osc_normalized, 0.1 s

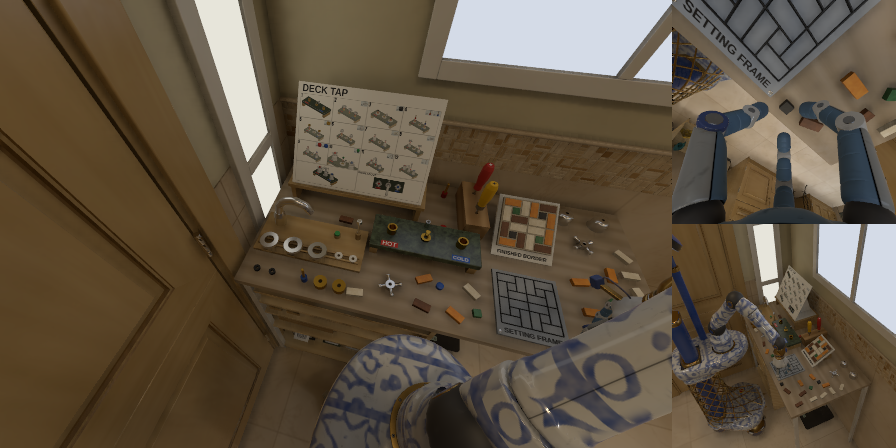R 343 -367 88, -2 0 -100, 31 -95 -1, 41, tips 0 -29 146, 25 14 147, -25 14 147. Base. Camera 12 169 751, 58 15 -80, 25 -97 0

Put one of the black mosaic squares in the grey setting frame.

[-0.023, -0.023, -0.037, 0.008, -0.001, -0.093, 0.42, 0.000, 0.000, 0.000, 0.000, 0.000, 0.000, 0.000, 0.000, 0.000, 0.000, 0.000, 0.000]
